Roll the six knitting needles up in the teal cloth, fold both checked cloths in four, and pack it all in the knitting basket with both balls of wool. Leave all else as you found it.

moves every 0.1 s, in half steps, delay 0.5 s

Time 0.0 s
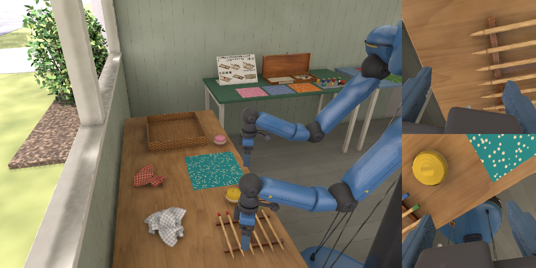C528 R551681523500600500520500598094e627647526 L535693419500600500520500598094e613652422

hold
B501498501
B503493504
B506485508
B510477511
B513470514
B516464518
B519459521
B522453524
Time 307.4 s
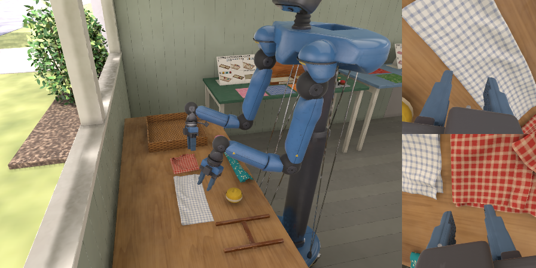C528 R482701581499594467463530588040e559669603 L498703503469595495423478559043e592671499

R489506517509506501500 L477510554499530487500
R490508515509506501500 L476512556498532489500
R490508515509506501500 L478512557498530489500
R489506514506506502500 L478512557499530487500
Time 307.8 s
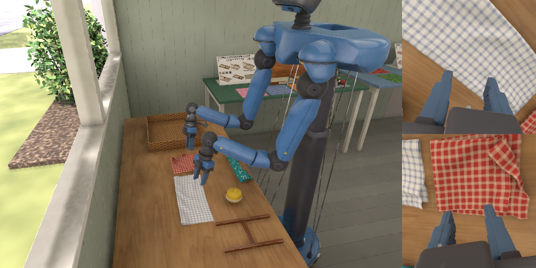C528 R479703587492596473468524592040e560669604 L492706515479598495436490576043e580668503

R490504512506504502500 L479514555500528488500
R492504512507504500500 L480514549499526490500
R493504510507504500500 L483514544498524492500
R493504507504504500500 L485516538500520493500
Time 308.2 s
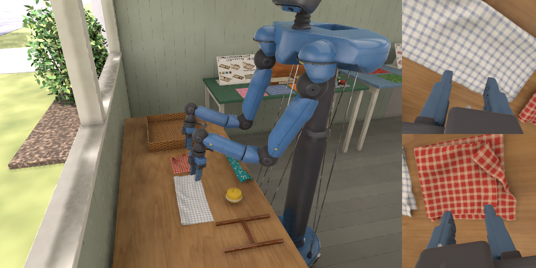C528 R476705591490597480473517595040e559669604 L487708527488599497454497589043e570665508

R494502506503502502500 L490516530500514496500
R498502503502502501500 L494516520499508497500
L497520512
L499522509
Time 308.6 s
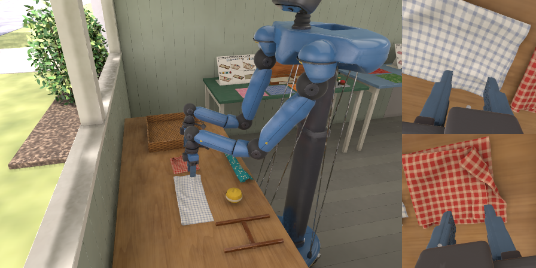C528 R474706594489598485476512596040e558668603 L482712539497600497474502597043e559659514

L498524506
L500526504
L501522503
L499514502
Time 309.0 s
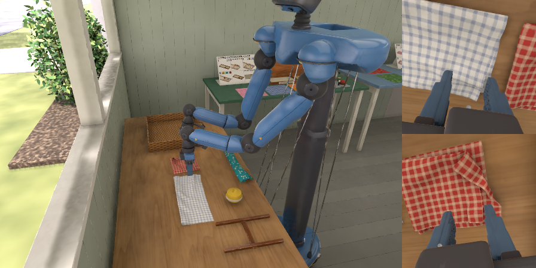C528 R473707595488599488478509597040e557668603 L480715546501600497485503599043e553654518

L499506502
L500502500
hold
hold
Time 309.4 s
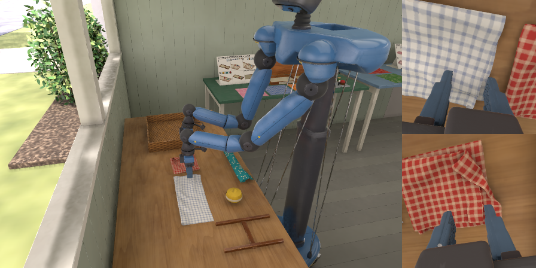C528 R473707595488599488478509597040e557668603 L479721548501600497485503599043e552653519

L502504501
L502508501
L503512499
L503514499
L502512501
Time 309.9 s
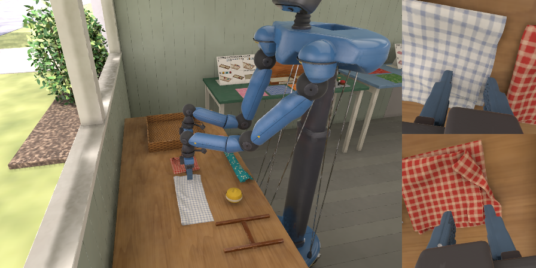C528 R473707595488599488478509597040e557668603 L479723548501600497485503599043e552653519

L502508501
hold
hold
hold
